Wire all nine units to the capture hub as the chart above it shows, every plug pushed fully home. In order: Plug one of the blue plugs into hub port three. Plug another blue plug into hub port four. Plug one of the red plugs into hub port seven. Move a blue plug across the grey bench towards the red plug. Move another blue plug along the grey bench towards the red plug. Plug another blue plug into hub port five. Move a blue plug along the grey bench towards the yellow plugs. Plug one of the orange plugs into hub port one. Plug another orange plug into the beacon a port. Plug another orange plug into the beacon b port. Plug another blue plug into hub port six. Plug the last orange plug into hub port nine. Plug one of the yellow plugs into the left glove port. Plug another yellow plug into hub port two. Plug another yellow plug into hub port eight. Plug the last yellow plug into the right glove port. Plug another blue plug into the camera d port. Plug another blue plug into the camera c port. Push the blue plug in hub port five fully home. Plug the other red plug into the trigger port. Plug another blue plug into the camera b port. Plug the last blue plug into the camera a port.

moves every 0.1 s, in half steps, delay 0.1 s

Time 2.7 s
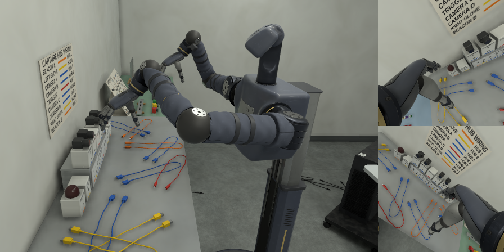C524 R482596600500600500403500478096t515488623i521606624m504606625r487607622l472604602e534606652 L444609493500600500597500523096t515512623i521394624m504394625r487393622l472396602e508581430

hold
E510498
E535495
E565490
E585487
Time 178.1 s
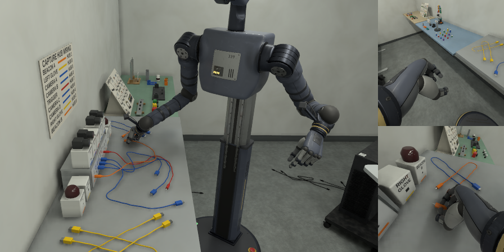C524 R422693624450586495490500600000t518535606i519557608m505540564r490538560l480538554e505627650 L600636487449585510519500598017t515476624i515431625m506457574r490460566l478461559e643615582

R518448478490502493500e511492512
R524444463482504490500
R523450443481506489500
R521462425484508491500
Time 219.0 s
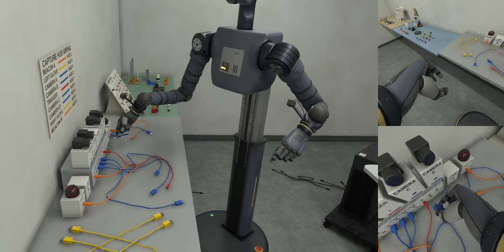C524 R418668592473577443441534573000t517536624i515562625m506540564r491538559l480538554e498632661 L586636495453585523544500590017t515476624i515431625m506457574r490460566l478461559e652614576

R501514464514534509500
R501514464514534509500e496508419
R501518464515532510500e479498430
R500520466518532509500e473494430
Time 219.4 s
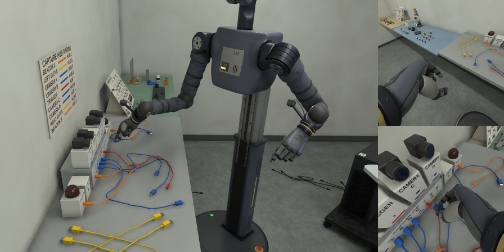C524 R418671584454579459460523589000t517536624i515562625m506540564r491538559l480538554e499636644 L586636495453585523544500590017t515476624i515431625m506457574r490460566l478461559e652614576

R499522468518532509500e479490418
R499526468521530508500
R495532466519524507500
R490536469513518505500
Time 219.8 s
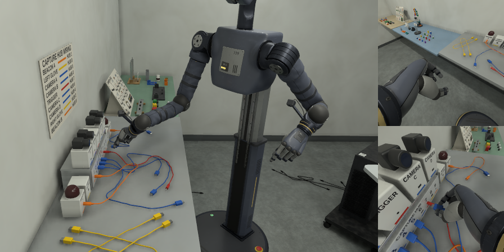C524 R417676578441579484482507598000t517536624i515562625m506540564r491538559l480538554e495633626 L586636496453585523544500590017t515476624i515431625m506457574r490460566l478461559e652614576

R482536479508510501500
R475532487
R482520496
R494508500
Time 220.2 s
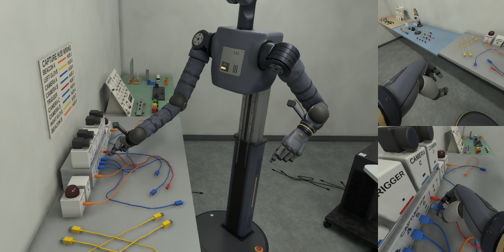C524 R413684573438579495491499600000t517536624i515562625m506540564r491538559l480538554e490628612 L586636495453585523544500590017t515476624i515431625m506457574r490460566l478461559e652614576

hold
hold
hold
R500500500
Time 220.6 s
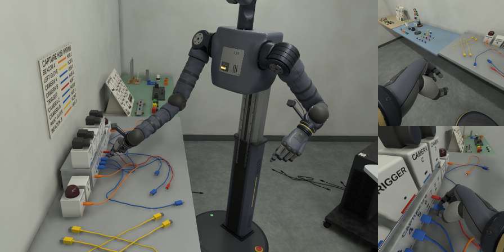C524 R412685573439579494490500600000t517536624i515562625m506540564r491538559l480538554e490627611 L586636495453585523544500590017t515476624i515431625m506457574r490460566l478461559e652614576

hold
R493498495506496500500
R488498493513494500500
R489500494511496500500
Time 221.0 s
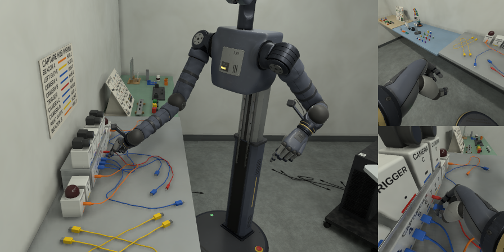C524 R411685572439579495489498599000t517536624i515562625m506540564r491538559l480538554e489627610 L586636496453585523544500590017t515476624i515431625m506457574r490460566l478461559e652614576

R491500497
R492500499
R491500501
R492500499500502500500
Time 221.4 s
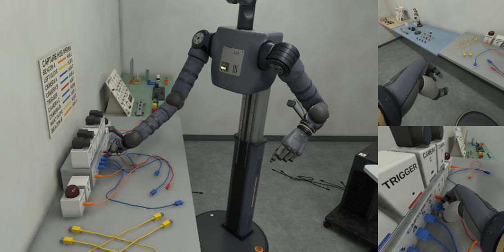C524 R409685571439579498487493599000t517536624i515562625m506540564r491538559l480538554e487625608 L586636495453585523544500590017t515476624i515431625m506457574r490460566l478461559e652614576

R490498498
hold
hold
hold
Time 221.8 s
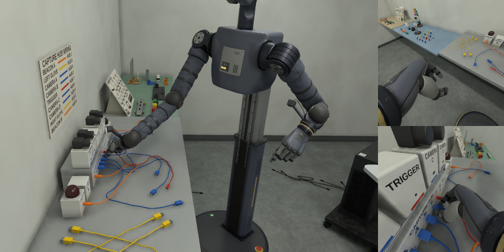C524 R408685571439579498488493599000t516536624i515562625m506540564r491538559l480538554e486624606 L587636495453585523544500590017t515476624i515431625m506457574r490460566l478461559e652614576

R494500498
R492502497500502500500
R489502496500506500500
R486500493500510500500
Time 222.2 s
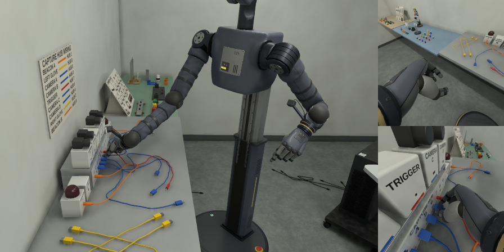C524 R408685571439579499489493599000t516536624i515562625m506540564r491538559l480538554e486623605 L587636496453585523544500590017t515476624i515431625m506457574r490460566l478461559e652614576

R483498489499510502500
R483498489497508501500
R479498492
R479500494500500500500
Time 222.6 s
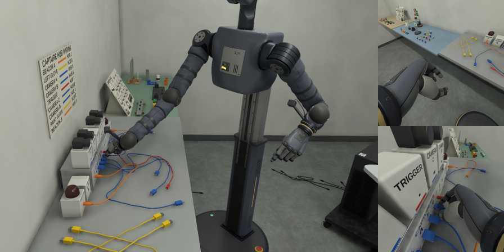C524 R407685570439579504497493600000t516538623i515564625m506540564r491538559l480538554e483617599 L587636496453585523544500590017t515476624i515431625m506457574r490460566l478461559e652614576

hold
hold
hold
hold
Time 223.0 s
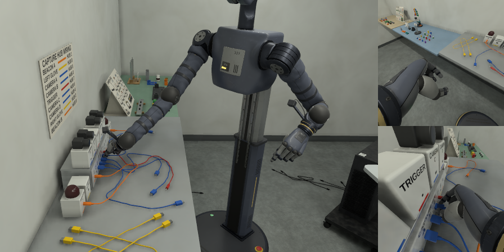C524 R406685570440580504498493600000t514539622i515565625m506540564r491538559l480538554e481615596 L587636496453585523544500590017t515476624i515431625m506457574r490460566l478461559e652614576

R495498496t503519492i504477492l499500500
R503498499497496501500t501500500i500499500l500500501
R503498499499494502500t500499500i500502500l501500500
R503500499500494500500t499498500i500503500l501500500
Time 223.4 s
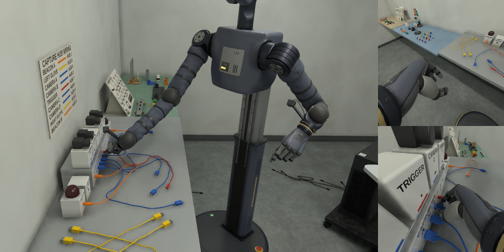C524 R406685570439579503496493600001t515538623i515566626m506540564r491538559l479538554e483618599 L586636496453585523544500590017t515476624i515431625m506457574r490460566l478461559e652614576

R501500503500494500500t499497500i500503500
R500500504500494500500
R500500504500494500500i500501500
R500500504500494500500t500495501i500498500m500501504r500501503l500500501
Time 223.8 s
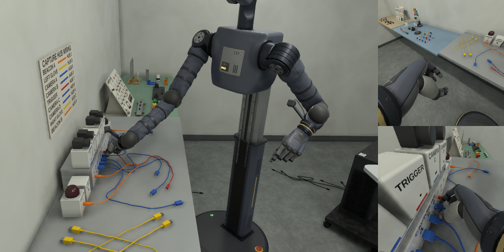C524 R407685571439579500492493599005t514535623i515570626m506540564r491538559l480538554e484620602 L586636495453585523544500590017t515476624i515431625m506457574r490460566l478461559e652614576

R501492503t501494501i501496500m500501505r500500503l500500502
R506484502i500497500m500501505
R514470503t501496501m500501503r499501504l500501503
R525460503m501500503l500501503
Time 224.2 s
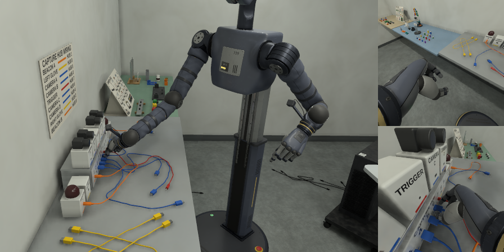C524 R408682571439579499489493599010t515529624i515567626m506541569r491538561l479538556e485623606 L586636495453585523544500590017t515476624i515431625m506457574r490460566l478461559e652614576

R537454503m500502505
R545456506
R530474505r500501501l500500501
R511492500m500501501r500501501
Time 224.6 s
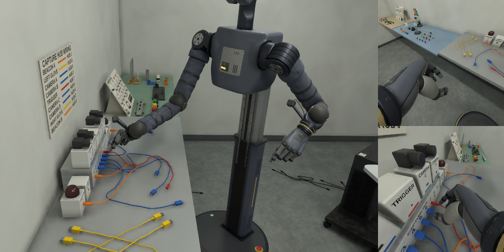C524 R416673572439579499489493599012t515527625i515567626m506542573r490539565l479539559e491628612 L586636496453585523544500590017t515476624i515431625m506457574r490460566l478461559e652614576

R501500498m500501501r500501501
hold
hold
hold
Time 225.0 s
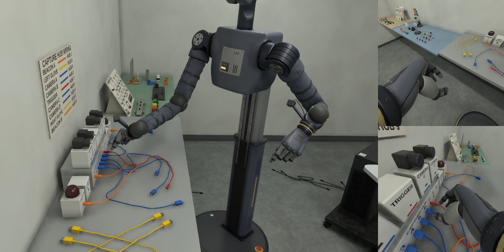C524 R416672572439579499489493599013t515527625i515567626m506543574r490540566l479539559e492629613 L586636495453585523544500590017t515476624i515431625m506457574r490460566l478461559e652614576

Rt500499500i500501500
Rt500491502i500511502
Rt500477502i500525501
Rt500467499i500533498
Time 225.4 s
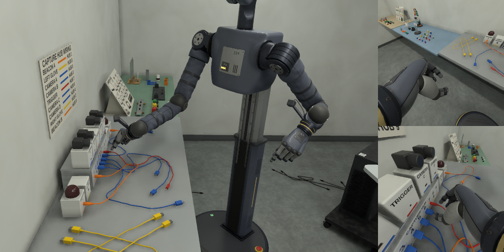C524 R416672572439579499490493599021t515523626i515573627m506543575r490540566l479539559e492629613 L586636495453585523544500590017t515476624i515431625m506457574r490460566l478461559e652614576

Rt500469497i500527496
hold
hold
hold
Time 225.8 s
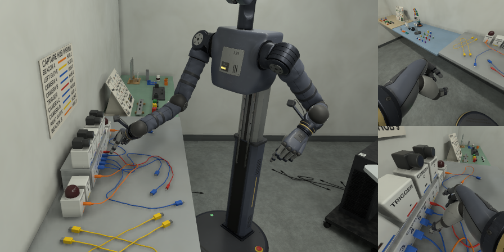C524 R416672572439579499490493599070t515489623i515605624m506543575r490540566l479539559e492629613 L586636495453585523544500590017t515476624i515431625m506457574r490460566l478461559e652614576

hold
hold
R515490510502492501500t500513502i500493502
R532482523506484502500t500516501i500489502e518524556
R532488540507474505500t500514499i500486501e517528585
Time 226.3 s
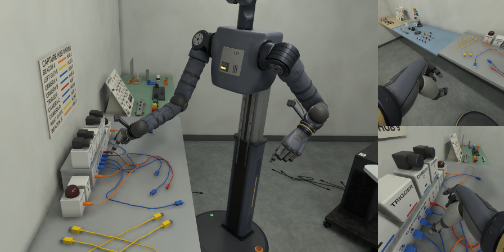C524 R417671573439579498487493599069t515490624i515604624m506543575r490540566l479539559e493630615 L586636495453585523544500590017t515476624i515431625m506457574r490460566l478461559e652614576

R522498555507464505500t500509494i500488496
R513506573507458505500t501510487i500490490
R509510584506456502500t501511484i501488482
R509514591504456501500t501510488i501490486
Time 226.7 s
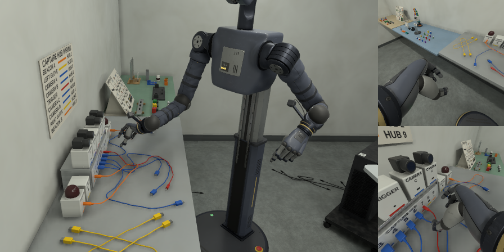C524 R423670584438578487463487592041t515508619i515586622m506543575r490540566l479539559e497635639 L586636495453585523544500590017t515476624i515431625m506457574r490460566l478461559e652614576

R507516596500454500500t501512493i501490492e502458663
R506516600499454497500t501510498i501490499e492434666
R504516604498456495500t501505499i501495500e487412655
R504518606498456493500i501495500e482394641
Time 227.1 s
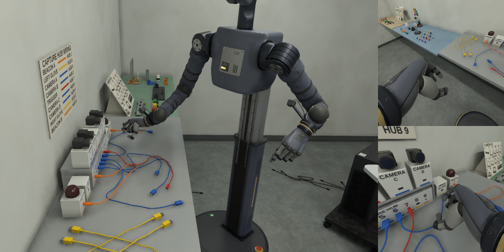C524 R425674605447578467433486573020t517522607i517572608m506543575r490540566l479539559e497627675 L586636495453585523544500590017t515476624i515431625m506457574r490460566l478461559e652614576

R501520607496456492500t500499500e476378621
R502522605498456489500e485382597
R502522603499456487500t500503500e512406573
R503524595499460487500t500502499i500497499m500500499e533440550
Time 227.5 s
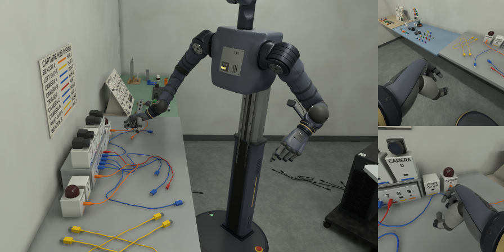C524 R426678628467580451412492547017t517523607i518568608m506543575r490540566l479539559e493602702 L586636496453585523544500590017t515476624i515431625m506457574r490460566l478461559e652614576

R503524584500464489500t500507498i501493497m500500497r500500498l500501498e535466532
R501530566500476494500t500501499i500498499m500500499r500500501l501500500
R500534545501490496500t500500501i499502501m500500501r500500501l500500501
R501522522501496498500i499504502
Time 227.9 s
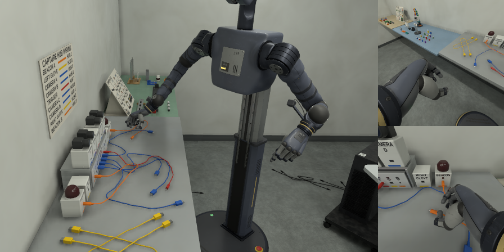C524 R427684646487582445403500522010t517528605i518563606m506543572r490540565l479539558e500593709 L586636496453585523544500590017t515476624i515431625m506457574r490460566l478461559e652614576

R500506506
hold
hold
hold
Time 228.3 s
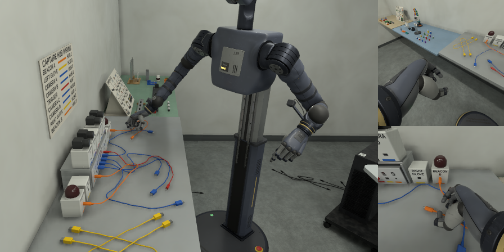C524 R427687649489582444402500520014t517526607i517567608m506543574r490540566l478539560e502595709 L586636495453585523544500590017t515476624i515431625m506457574r490460566l478461559e652614576

R498506482500502500500
R494512464
R491520460502502501500
R493526467502504501500
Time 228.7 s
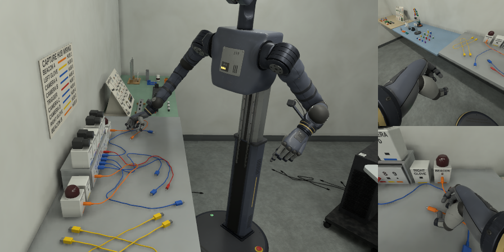C524 R427688645488582444402500521014t517526607i517567608m506543574r490540566l478539560e500597707 L586636496453585523544500590017t515476624i515431625m506457574r490460566l478461559e652614576

R498528478
R502526490
R501520496
R501514498
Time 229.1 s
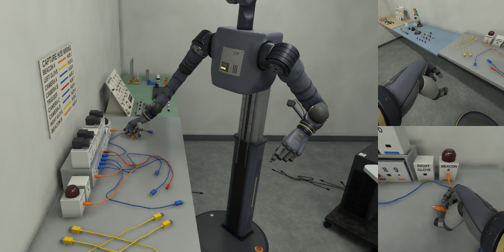C524 R426694640487583445403500523014t517526607i517567608m506543574r490540566l478539560e500604703 L586636495453585523544500590017t515476624i515431625m506457574r490460566l478461559e652614576

R500508500
R500506500
hold
hold
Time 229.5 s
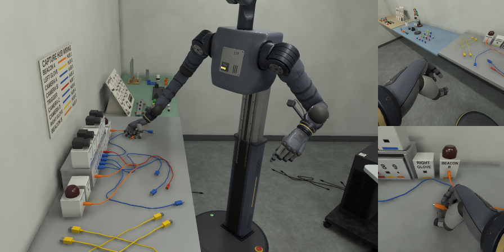C524 R426697640487583445403500523014t517526607i517567608m506543574r490540566l478539560e501606701 L586636495453585523544500590017t515476624i515431625m506457574r490460566l478461559e652614576

Rl501500500
hold
Rt500504500i500496500
Rt501505500i501495500
